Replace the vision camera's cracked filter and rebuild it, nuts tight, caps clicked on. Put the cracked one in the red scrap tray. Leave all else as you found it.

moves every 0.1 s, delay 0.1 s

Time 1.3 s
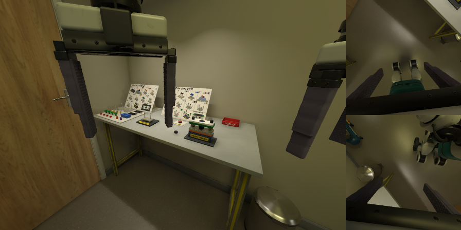C520 R573538295500600500405500470128e622505251 L482529297500600500595500530128e430496255 E483520

hold
R500498500 L500498500
R500493500e500493500 L500493500e500493500
R500486500e500485500 L500486500e499485500
R500480500e500480500 L500480500e500480500
R500475500e498477500 L500475500e503478500
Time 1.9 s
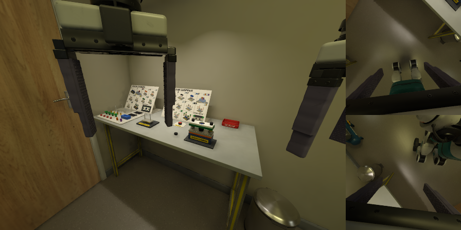C520 R573537295500600500405500470128e622506251 L482529297500600500595500530128e431497255 E483520

R500475500e498477500 L500475500e503478500
R500478500e499479500 L500478500e501479500
R500480500e500480500 L500480500e500480500
R500480500e500480500 L500480500e500480500
R500481500e500480500 L500481500e500480500
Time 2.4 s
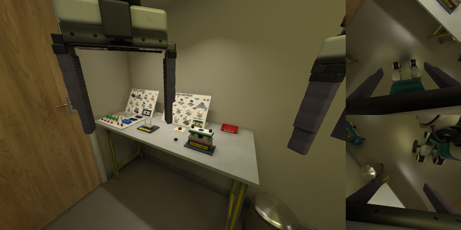C520 R573536295500600500405500470128e622505251 L482527297500600500595500530128e432497254 E483520

R500482500e501481500 L500482500e499480500
R500480500e500480500 L500480500e500480500
R500480500e500480500 L500479500e500480500
R500480500e500480500 L500480500e500480500
R500484500e502482500 L500484500e498481501
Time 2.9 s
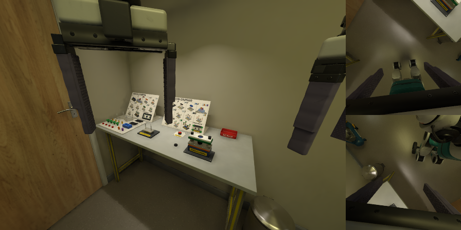C520 R573536295500600500405500470128e622505251 L482527297500600500595500530128e432497254 E483520

R500490500e503487501 L500490500e495485501
hold
hold
hold
hold
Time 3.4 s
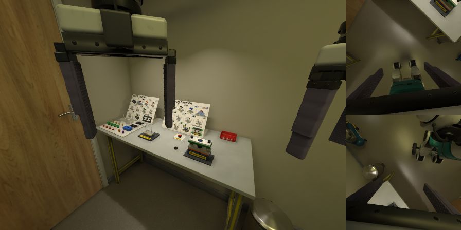C520 R573538295500600500405500470128e623506251 L482529297500600500595500530128e430496255 E483520

hold
B501500501
B508500505
B519500512
B530501519
B540501525
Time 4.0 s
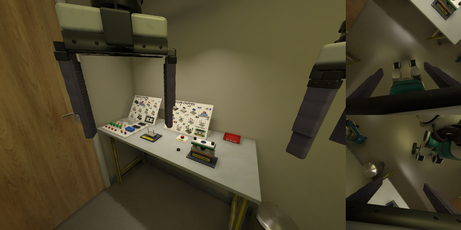C519 R573538295500600501405500470128e623506249 L482529297500600500595500530128e431496254 E483520

B549501531
R499500501 L499500501 B556502536
R499500502 B561502538
B563502540
B564502541
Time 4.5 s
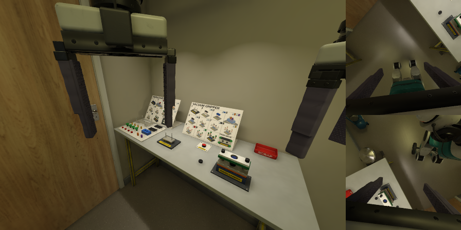C520 R572538295500600500405500470128e624505246 L482529297500600500595500530128e432496252 E483520

B562502540
B558502537
B552502533
B544502528
B535501522
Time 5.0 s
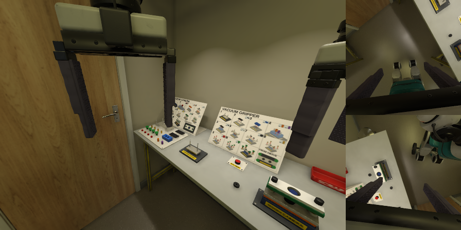C520 R572538295500600500405500470128e624505247 L482529297500600500595500530128e432496253 E483520

B525500516
B513500509
B504500501
R501499497 L501499497 B503500493
B506500484
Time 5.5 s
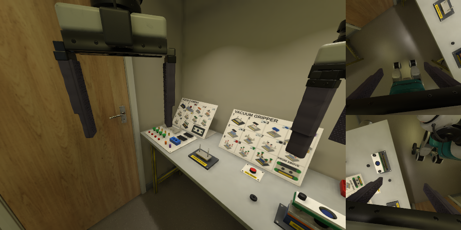C520 R572538295500600500405500470128e622505252 L482529297500600500595500530128e430496255 E483520

B511500476
L500501502 B516500468
R501500500 L501500501 B519499460
B522499453
B525499446
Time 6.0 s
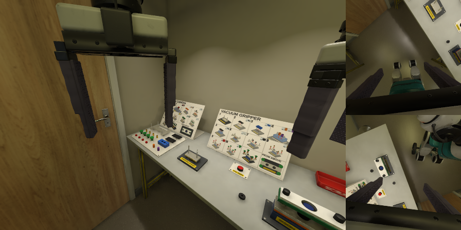C520 R573537295500600500405500470128e622506252 L483529297500600500595500530128e430496252 E483520

B528498440
B530498435
B531498431
L501500500 B533498426
R500500499 B535498423
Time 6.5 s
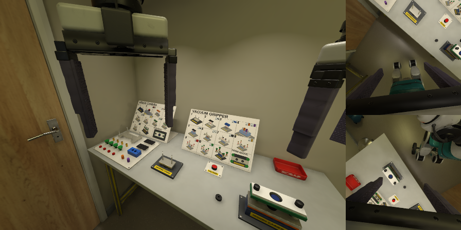C520 R573538295500600500405500470128e622506253 L483529297500600500595500530128e430496251 E483520

B536497421
B536497420
R501500500 B536497420
B536497420
B536498422
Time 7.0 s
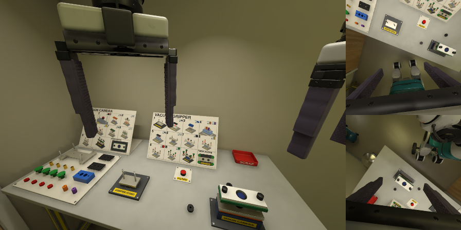C520 R573538295500600500405500470128e622506253 L483529297500600500595500530128e430496251 E483520

B534498424
B533498428
B531498432
B529498437
B526498442
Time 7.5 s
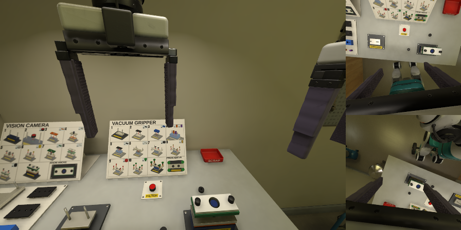C520 R573538295500600500405500470128e622506252 L483529297500600500595500530128e430496251 E483520

B523499448
B520499455
B517500463
L499500500 B513500471
R499500500 B509500479
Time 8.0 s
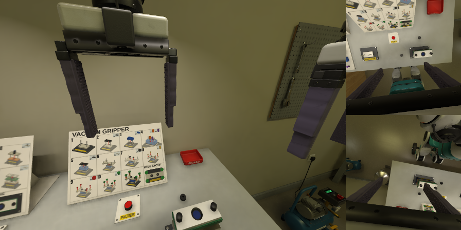C520 R573538295500600500405500470128e622506252 L483529297500600500595500530128e431496253 E483520

B506500488
L500500499
hold
hold
R500500500
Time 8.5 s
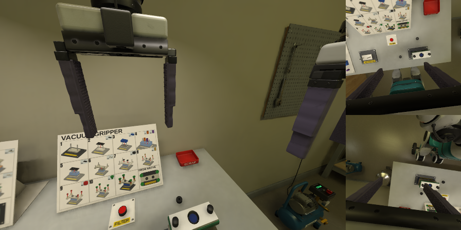C520 R573538295500600500405500470128e623506251 L482529297500600500595500530128e431496255 E483520

R500500501
hold
hold
hold
E501510
E503536
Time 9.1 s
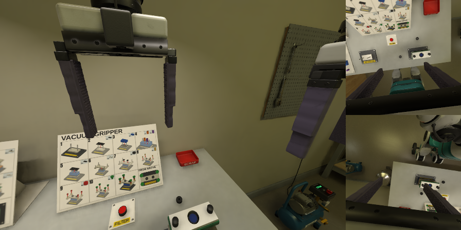C520 R573538295500600500405500470128e622505251 L482529297500600500595500530128e430496255 E483520

E506568
E509593
E510601
E508586
E505555
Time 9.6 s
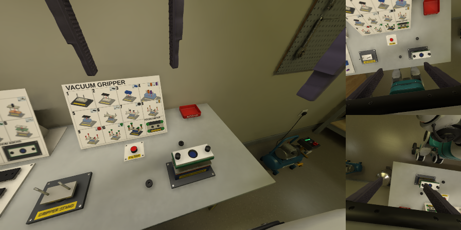C543 R575527294500600500403500474128e623495248 L485519299500600500597500526128e432486259 E485543

hold
hold
hold
hold
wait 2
L492504499e491498496
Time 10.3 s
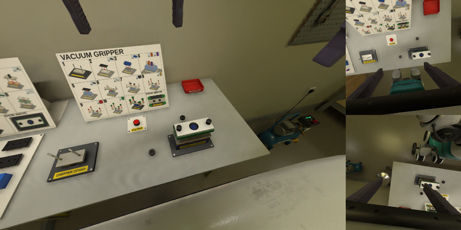C551 R576524294500600500403500475128e624492248 L486515301500600500597500525128e432482261 E486551

L482508497e479496490
L468514494e466495483
L457519492e456501482
L451522492e452510484
L450523492e453515485
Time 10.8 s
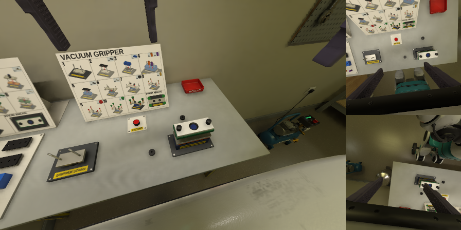C551 R576524294500600500403500475128e624492248 L473521298500600500597500525128e418481255 E486551

L450523492e456518484
L450523492e459519482
L450523491e462521480
L450523492e465522478
L450523492e468523477
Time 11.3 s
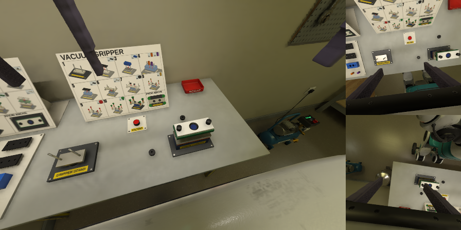C551 R576524294500600500403500475128e624492248 L445534294501600500597499525128e393492245 E486551

L450523491e471523476
L450523491e474524475
L451523492e477524475
L452522492e481523476
L454521492e484521476
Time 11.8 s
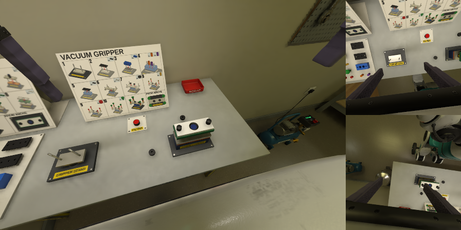C551 R576524294500600500403500475128e624492248 L417547289501600500597499525128e377505231 E486551

L465516494
L478510497
L490505499
hold
hold
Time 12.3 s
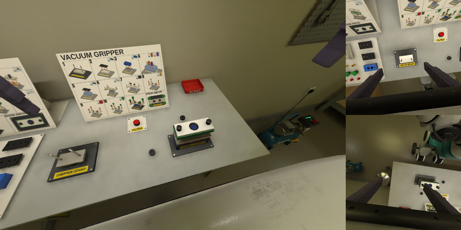C551 R576524294500600500403500475128e624492248 L401555286501600500597500525128e372513222 E486551

hold
L500500500
hold
hold
R501500500501502500500
R502500500501504501500
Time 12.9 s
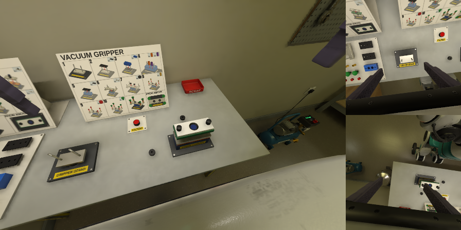C551 R576524294500600500403500476128e624492248 L401555286500600500597500525128e372513222 E486551

R503500500502506502500
R504499500503509502500
R505500500503511503500
R505500500503512504500
R505500500504514504500e506509490
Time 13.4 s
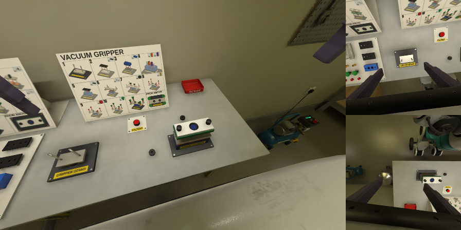C551 R578524294496600505400496491128e626495246 L401555286500600500597500525128e372513222 E486551

R506500500504516505500e506510489
R506500500504517506500e508513491
R505500501504518507500e509515492
R505501502504519508500e509517493 L500500500
R504501502504520509500
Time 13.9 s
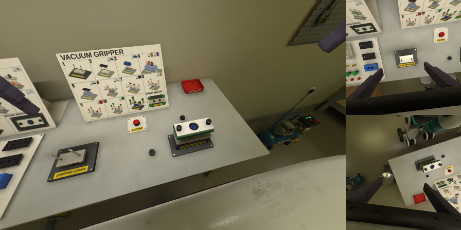C551 R581524295487598516404484523128e631502241 L401555286500600500597500525128e372513222 E486551

R503501502503521510500
R502500504503522511500
R500500505503522512500
R498500504502521513500
R496499505502521514500
